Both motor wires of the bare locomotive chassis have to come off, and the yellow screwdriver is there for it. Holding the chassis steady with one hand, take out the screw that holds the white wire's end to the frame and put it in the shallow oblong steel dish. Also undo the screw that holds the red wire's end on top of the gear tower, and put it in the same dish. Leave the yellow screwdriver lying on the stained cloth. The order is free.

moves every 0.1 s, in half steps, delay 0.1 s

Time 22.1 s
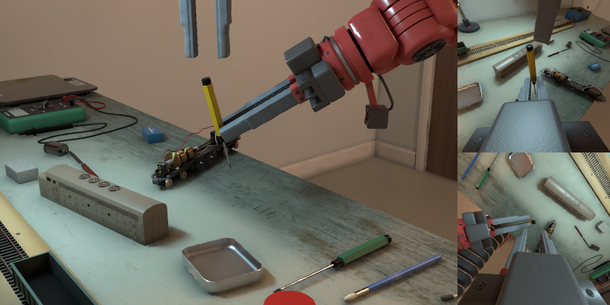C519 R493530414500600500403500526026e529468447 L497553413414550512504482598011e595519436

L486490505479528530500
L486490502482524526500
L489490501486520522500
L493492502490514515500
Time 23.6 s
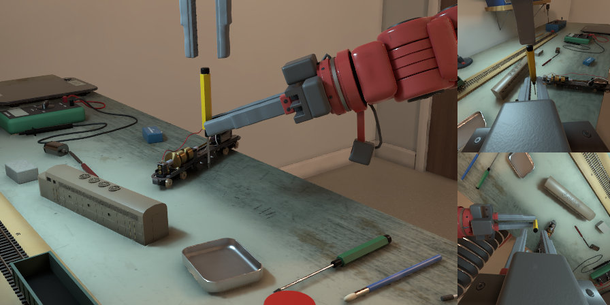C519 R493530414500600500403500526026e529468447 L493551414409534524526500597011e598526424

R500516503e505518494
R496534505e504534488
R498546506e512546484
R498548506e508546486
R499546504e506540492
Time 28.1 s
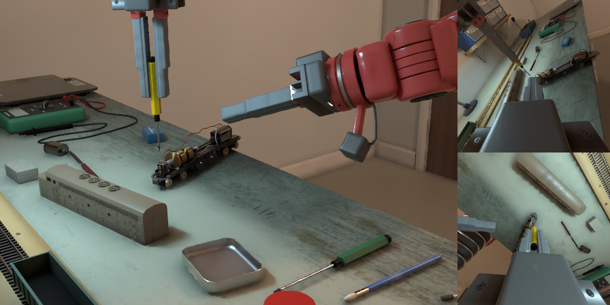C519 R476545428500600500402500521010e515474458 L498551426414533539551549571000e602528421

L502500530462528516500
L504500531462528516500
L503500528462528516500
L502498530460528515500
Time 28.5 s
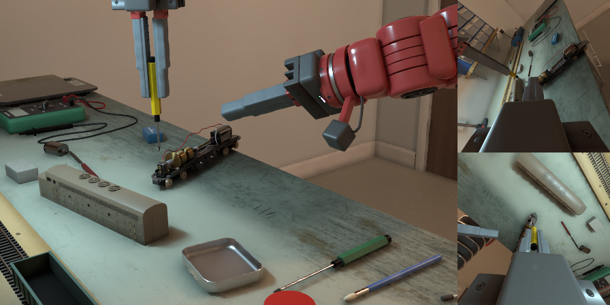C519 R476545428500600500402500521010e515474458 L498551431417535544555567550000e601528419

L502498527460528515500
L503498528460528515500
L502498527462526516500
L503500528463526514500
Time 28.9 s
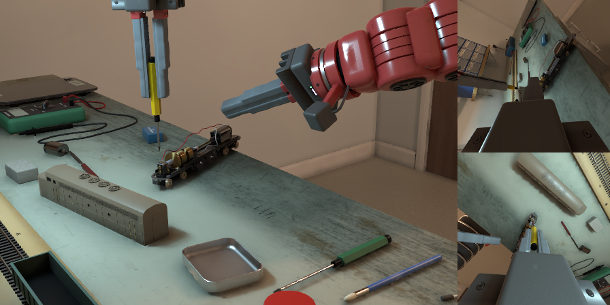C519 R476545428500600500402500521010e515474458 L498552435422538549555580525000e600527417

L503500528463526514500
L503500528460528515500
L503500528462528516500
L502502527462528516500
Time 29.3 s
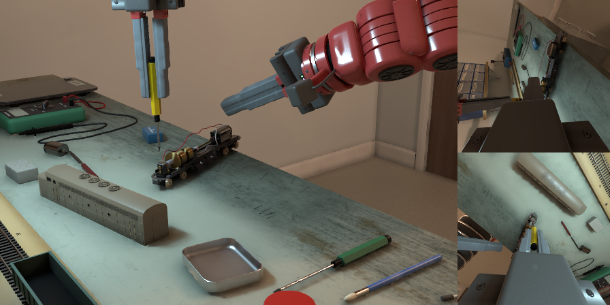C519 R476545428500600500402500521010e515474458 L498552440426543552549587499000e598526416

L503502525460528515500
L503502528460528515500
L503500528460528515500
L505502527463526514500
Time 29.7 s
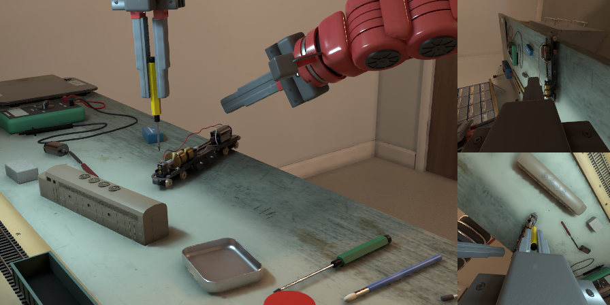C519 R476545428500600500402500521010e515474458 L498553444430548553540588472000e596524416

L503500525463526514500
L502500527463528514500
L503502525460528515500
L503502525460528515500
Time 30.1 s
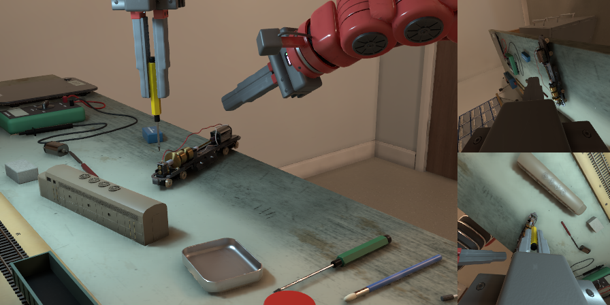C519 R476545428500600500402500521010e515474458 L498553448434554553526582449000e593523416

L503502525460528515500
L501500524462526516500
L499502524463526514500
L491512528471520511500
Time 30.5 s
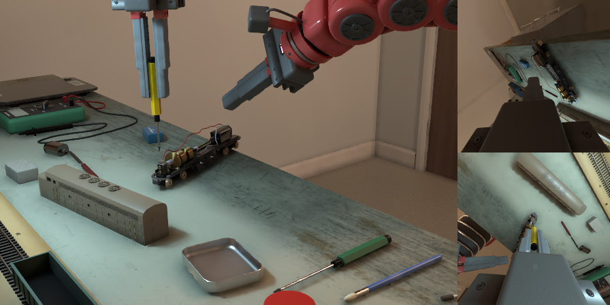C519 R476545428500600500402500521010e515474458 L498554452437560550510570429000e591521417

L482522529478514508500
L475532529489508504500
L476534524
L482522516
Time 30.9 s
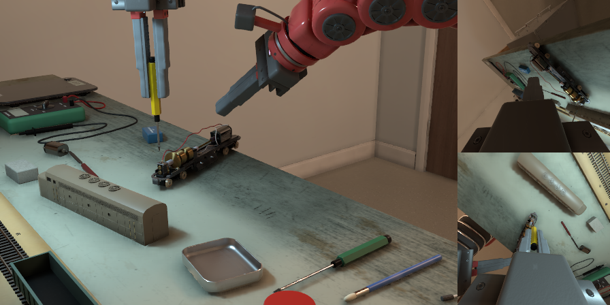C519 R476545428500600500402500521010e515474458 L495558457439563548501562421000e587520420

L493510509
hold
hold
hold
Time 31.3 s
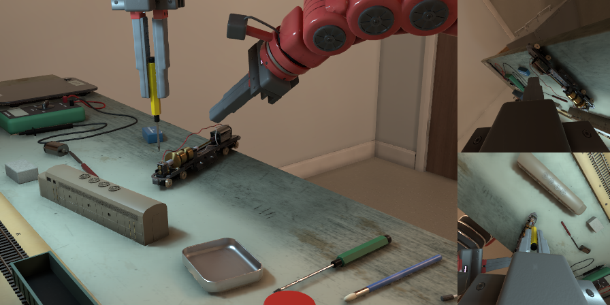C519 R476545428500600500402500521010e515474458 L493560459439563548501561421000e585520421

hold
hold
L501496498
hold
L501496498
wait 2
R504502501 L502504501
R504506501 L502512501
R504510501 L502516501e498500493
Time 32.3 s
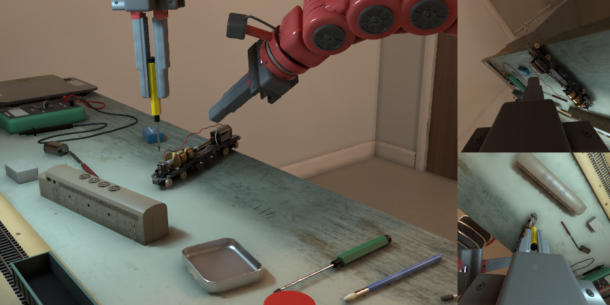C519 R476545428500600500402500521010e515474458 L493560458439563548501561421000e585520421

R506510499 L501516498e496498489
R506506499 L501510498499500502500e496498489
hold
R503500500
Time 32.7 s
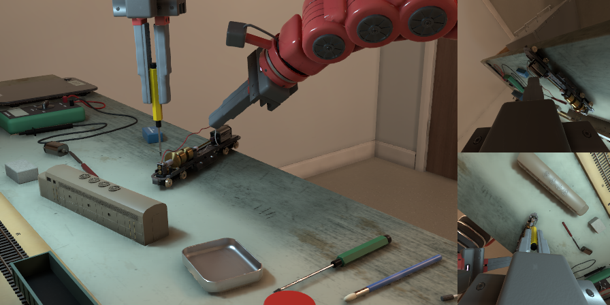C519 R476547428500600500402500521010e515475458 L493563459439563548501562421000e585520420

L501504498
hold
hold
hold
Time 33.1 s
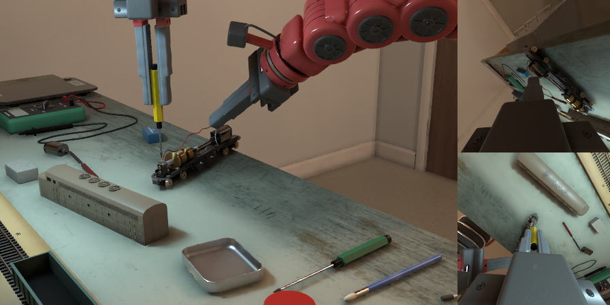C519 R476547428500600500402500521010e515475458 L493563458438562548501562421000e585520420

hold
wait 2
R500498497
R500500497500508500500e491490505
R500500497500544500500e489488507
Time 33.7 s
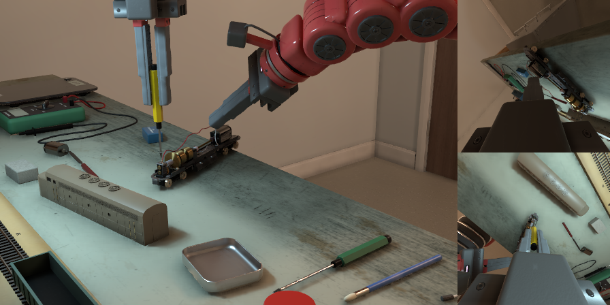C519 R476547428500600500402500521010e515475458 L493563458438562548501562421000e585520420

R500500500499586502500e489492507
R500498500499618502500e493494505
R502496501500632500500e497502498
R502496501500638500500e500502497
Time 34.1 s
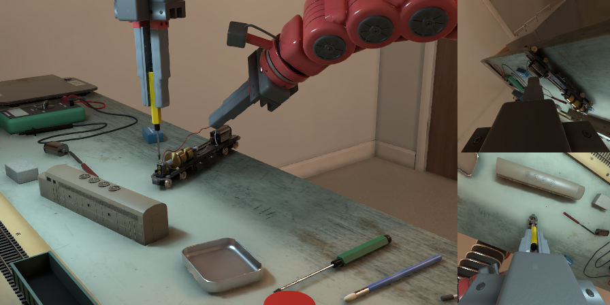C519 R476548427500600500422500562010e514474459 L493563458438562548501562421000e585520420

R503498500500638500500e500502497
R503498500500640500500e498500499
R503498500500640500500e497498500
R502498501500640500500e494498501
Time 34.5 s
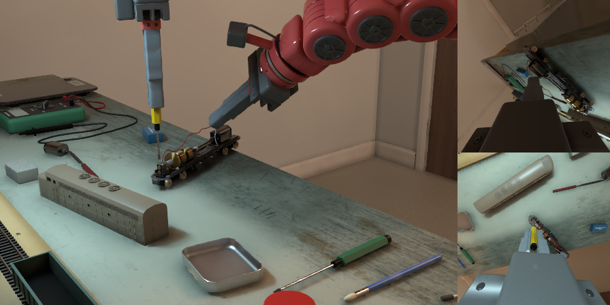C519 R476548427500600500488500599010e514474459 L493563458438562548501562421000e585520420

R502498501500640500500e498502499
R502498501500640500500e500504497
R503498500500640500500e500502497
R503496500500638500500e498500499
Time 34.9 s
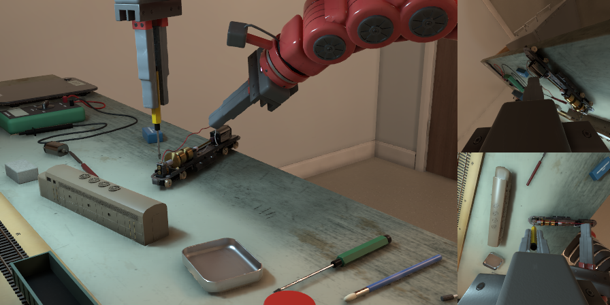C519 R476548427500600500562500578010e514474459 L493563458438562548501561421000e585520420

R502496501500638500500e497498500
R502498501500640500500e496498502
R502498501500634500500e505510494
R502498501500596500500
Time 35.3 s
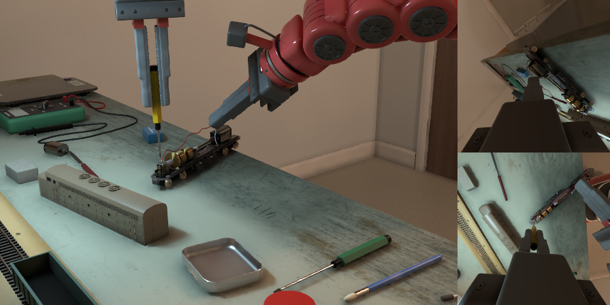C519 R476548427500600500599500512010e514474459 L493563458438562548501561421000e585520420

R503498500500554500500
hold
R503500500502506501500
R503498500
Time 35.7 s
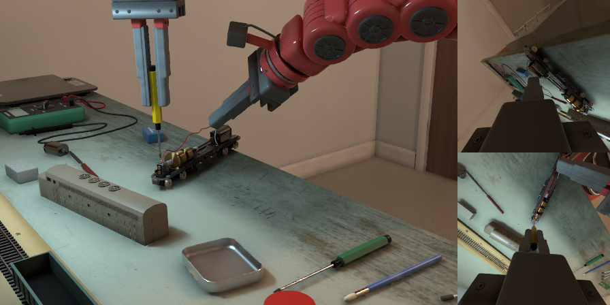C519 R476548427500600500598499479010e515476457 L493563458438562548501562421000e585520420

hold
hold
R499498494
R496498489
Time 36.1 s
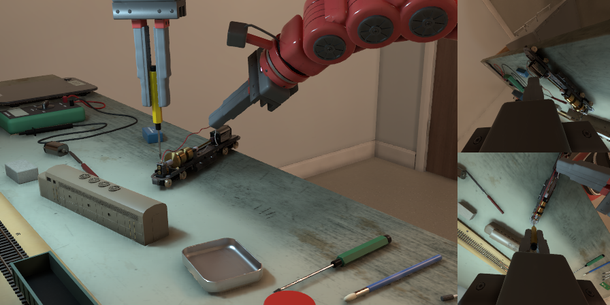C519 R476548427500600500598500479010e515476457 L493563458438562548501562421000e585520420

R496502489
R499504494
R501508498
R502506501
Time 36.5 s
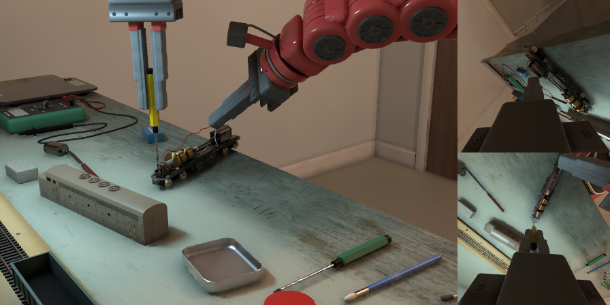C519 R475548426500600500598500479010e514475456 L493563458438562548501562421000e585520420

R502504501
hold
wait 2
R503498500500500500509
hold
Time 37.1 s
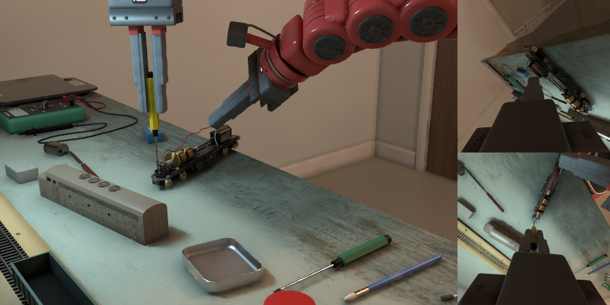C519 R475549426500600500598500479010e514476456 L493563458438562548501562421000e585520420

R503498502
R503500505
hold
hold
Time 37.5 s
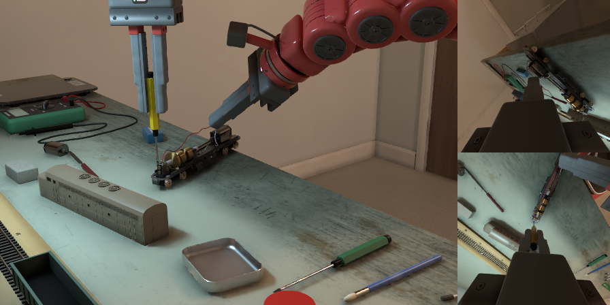C519 R475549426500600500598500479010e514476456 L493563458438562548501562421000e585520420

hold
hold
R504498501
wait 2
R503498502
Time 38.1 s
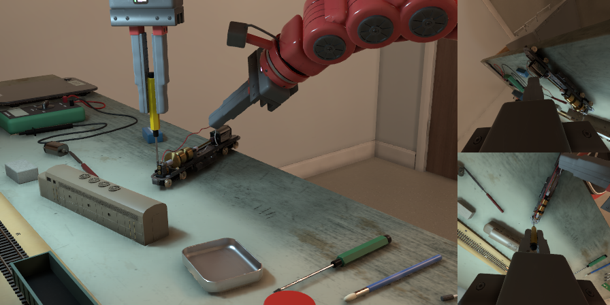C519 R475549426500600500598500479010e515477457 L493563458438562548501562421000e585520420

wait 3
R503498500
R501496498
R501490498
R501484498
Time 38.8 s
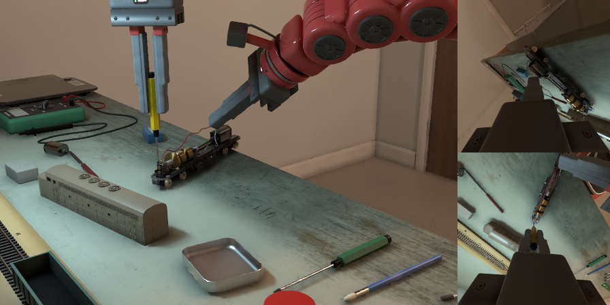C519 R475549426500600500598500479010e514476457 L493563458438562548501561421000e585520420

hold
R502490501
R505496507e495492509
R507498511e498490516
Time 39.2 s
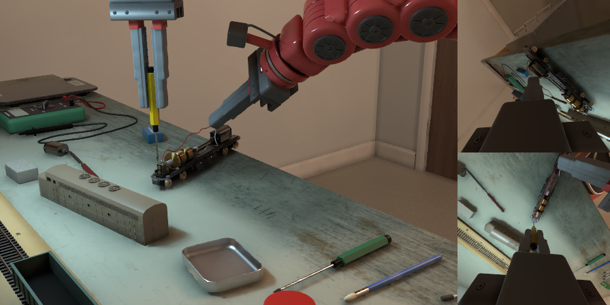C519 R475548426500600500598500479010e514476456 L493563458438562548501561421000e585520420

Re497492513
hold
hold
hold
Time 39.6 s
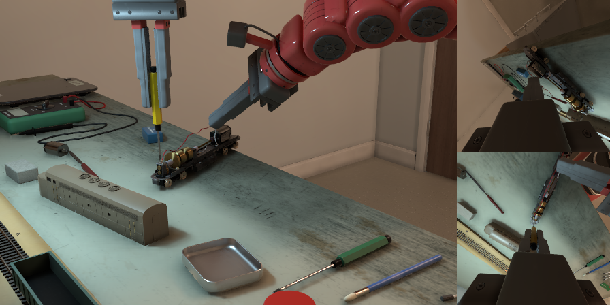C519 R476548427500600500598500479010e514474458 L493563458438562548501561421000e585520420

R503498500500500500490
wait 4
R502500501
R502502501
R502504501
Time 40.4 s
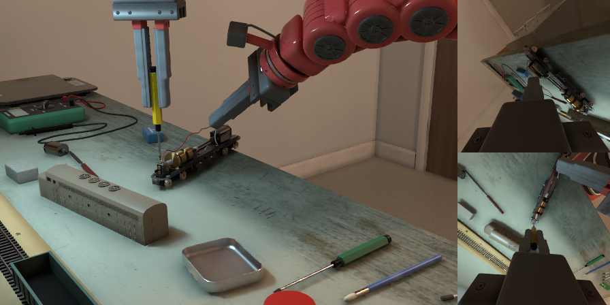C519 R476548427500600500598500479010e514474458 L493563458438562548501561421000e585520420

R503504500
hold
hold
hold
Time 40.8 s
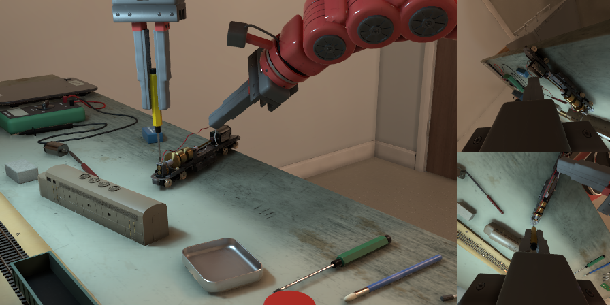C519 R476548427500600500598500479010e514475458 L493563458438562548501561421000e585520420

R503498500
R504494501
hold
hold
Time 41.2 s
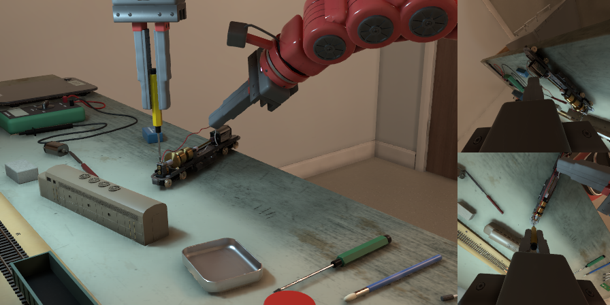C519 R476548427500600500598500480010e514475458 L493563458438562548501561421000e585520420

R502500501
R502502501
R503502500
hold
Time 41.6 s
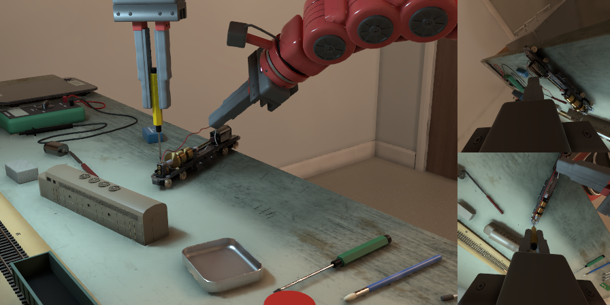C519 R476548427500600500598500479010e514475458 L493563458438562548501561421000e585520420

R503500500
hold
hold
hold
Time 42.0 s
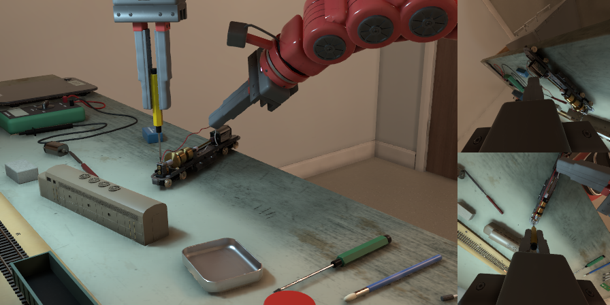C519 R476548427500600500598500479010e515475458 L493563458438562548501561421000e585520420

hold
hold
R503500500500466500500
R503500500500430500500e476468517
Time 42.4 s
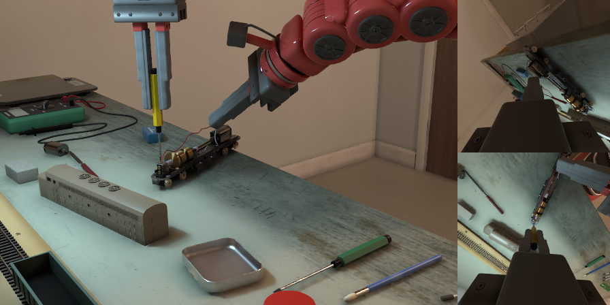C519 R476548427500600500598500479010e515475458 L493563458438562548501561421000e585520420

R502500501498402499500
R502500504498394499500
R502500504498392499500
R502500504500390500500
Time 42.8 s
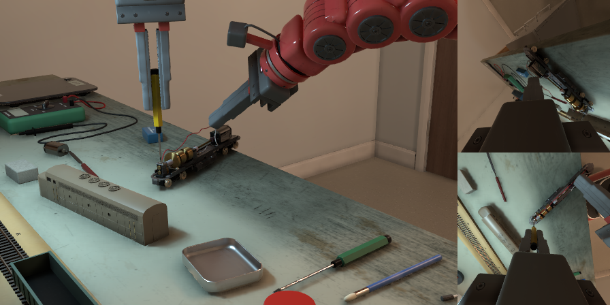C519 R476549427500600500597500524010e511469461 L493563458438562548501561421000e585520420

R504500501500388500500
R503500500500388500500
R504500498500390500500
R501500498500396500500
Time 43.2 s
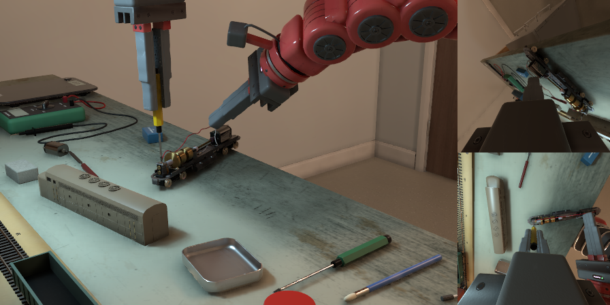C519 R476549428500600500565500576010e508464462 L493563458438562548501561421000e585520420

R503500500500424500500
R503500500500456500500
hold
hold
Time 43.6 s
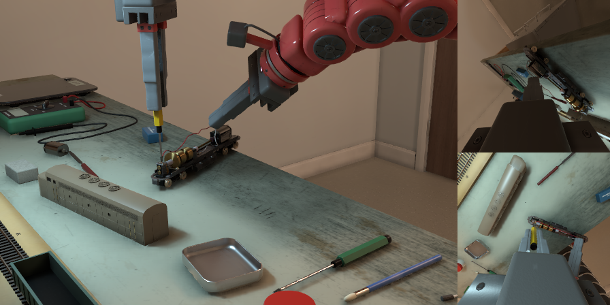C519 R476549428499600500523500597010e508461462 L493563458438562548501561421000e585520420

hold
hold
hold
hold
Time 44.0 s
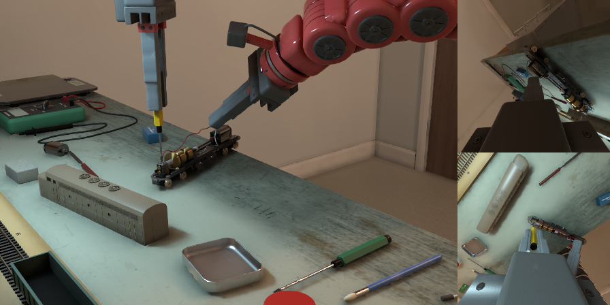C519 R476548428499600500520500598010e508461462 L493563458438562548501561421000e585520420

hold
R501494498
R501490498
hold
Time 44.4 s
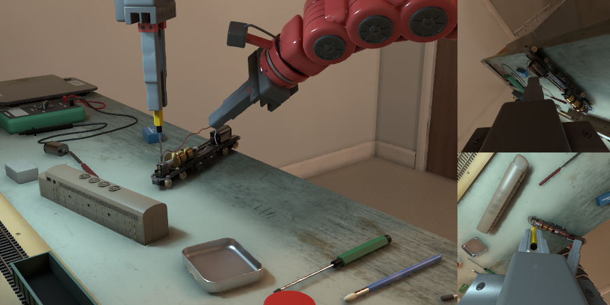C519 R476548428500600500520500598010e508461462 L493563458438562548501561421000e585520420

hold
hold
hold
hold
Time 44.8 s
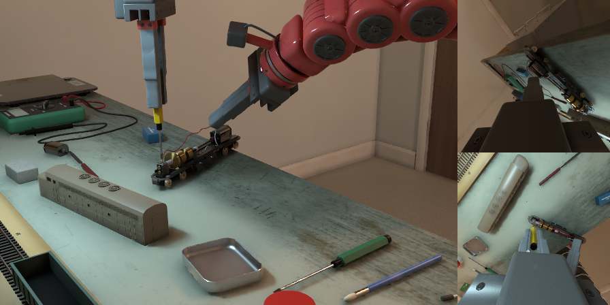C519 R476548427500600500521500598010e508461462 L493563458438562548501561421000e585520420

R503492500
R503490500
R502490501
hold
R502496501
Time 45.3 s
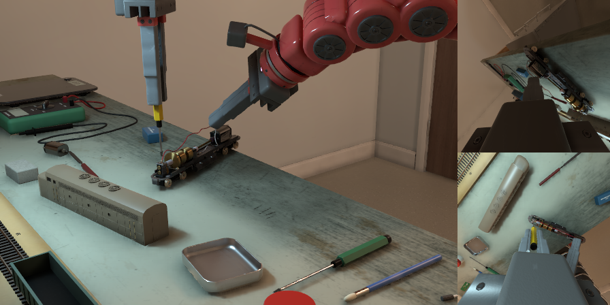C519 R476547427500600500521500598010e508460462 L493563458438562548501561421000e585520420

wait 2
R501502498
R500508500
R501512498
R503510500
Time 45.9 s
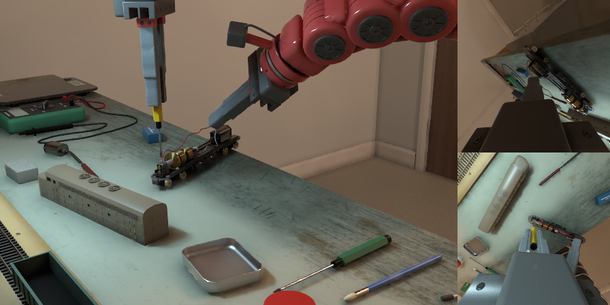C519 R476547427500600500521500598010e508460462 L493563458438562548501561421000e585520420

R503506500
hold
hold
hold
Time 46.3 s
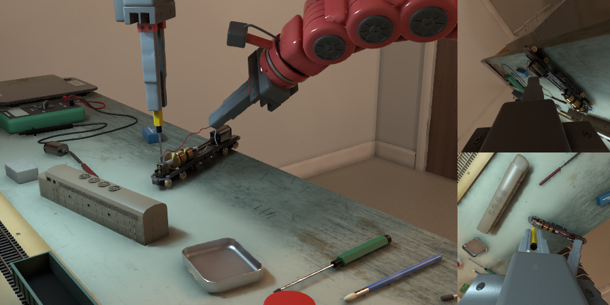C519 R476548427500600500521500598010e508461462 L493563458438562548501561421000e585520420

R501500498500472500500
R501500498500442500500
R503500500500418500500
R502500501500410500500
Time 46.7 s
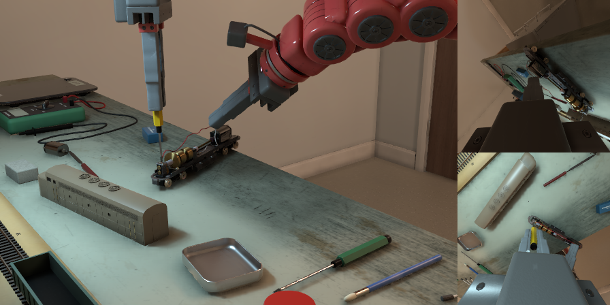C519 R476548427500600500503500600010e507461462 L493563458438562548501561421000e585520420

R502500501500408500500
R502500501500412500500
R502500501500436500500
R502500501500464500500
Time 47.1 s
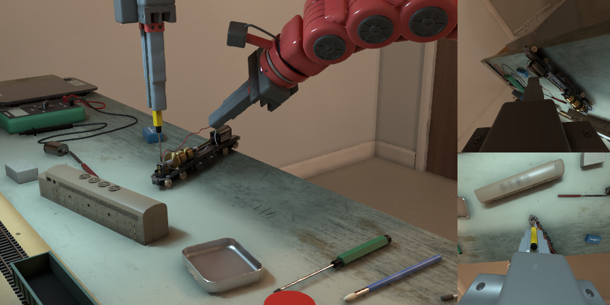C519 R476548427500600500455500589010e507460461 L493563458438562548501561421000e585520420

hold
hold
hold
hold
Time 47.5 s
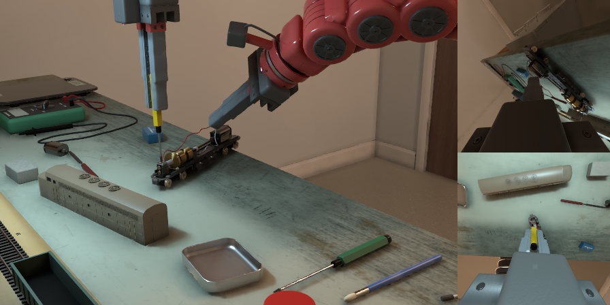C519 R476548427500600500446500584010e507460461 L493563458438562548501561421000e585520420

R503500500500472500500
R503500500500442500500
R503500500500418500500
R503500500500410500500
